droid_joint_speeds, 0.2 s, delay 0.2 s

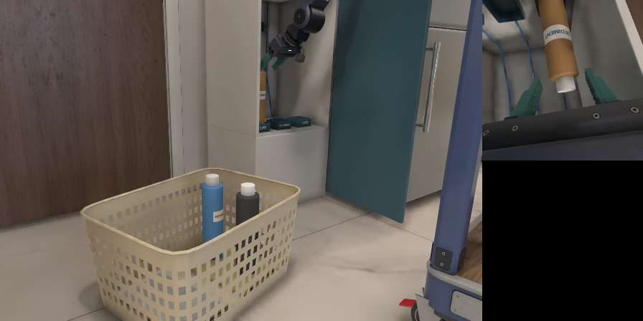R joints -3 73 4 92 8 -34 -8, 1003 -5 542, 74 2 -67, -2 100 0, 68. Camera 60 1016 567, 70 -66 -26, -68 -73 1

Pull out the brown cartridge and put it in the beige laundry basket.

[-0.02, 0.08, -0.02, -0.22, 0.02, 0.14, -0.01, 0.38]
